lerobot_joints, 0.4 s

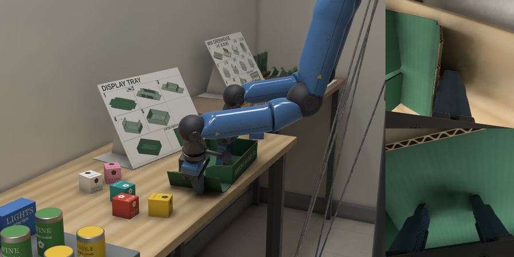R joints -38 10 77 -6 -80 43, 435 35 17, 15 -1 -99, 7 100 0, 59. L joints 29 7 78 22 -94 -33, 432 318 20, 5 -39 -92, 8 92 -39, 0. Torso joints 782. Base. Camera -61 1821 653, 31 -91 -27, -95 -32 0
{"right_j1.pos": -38.1, "right_j2.pos": 9.6, "right_j3.pos": 76.5, "right_j4.pos": -6.0, "right_j5.pos": -79.8, "right_j6.pos": 43.0, "right_grip.pos": 63, "left_j1.pos": 29.0, "left_j2.pos": 6.7, "left_j3.pos": 78.0, "left_j4.pos": 21.6, "left_j5.pos": -93.6, "left_j6.pos": -33.3, "left_grip.pos": 0, "t1.pos": 782.3, "forward.pos": 0.0, "left.pos": 0.0, "turn_left.pos": 0.0}

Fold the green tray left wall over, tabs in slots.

{"right_j1.pos": -38.2, "right_j2.pos": 9.9, "right_j3.pos": 73.8, "right_j4.pos": -6.2, "right_j5.pos": -77.5, "right_j6.pos": 43.3, "right_grip.pos": 64, "left_j1.pos": 27.9, "left_j2.pos": 6.4, "left_j3.pos": 77.9, "left_j4.pos": 22.6, "left_j5.pos": -93.4, "left_j6.pos": -32.5, "left_grip.pos": 0, "t1.pos": 781.3, "forward.pos": 0.0, "left.pos": 0.0, "turn_left.pos": 0.0}
